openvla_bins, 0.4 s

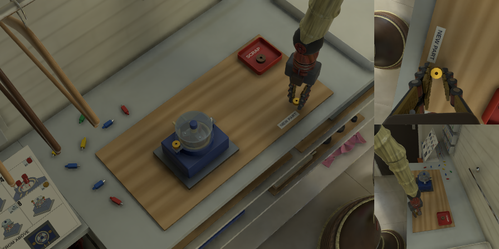R 339 -78 1820, 5 54 84, -87 -40 30, 20. Camera 1563, -7 -54 -84

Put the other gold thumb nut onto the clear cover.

68 127 84 128 129 129 27
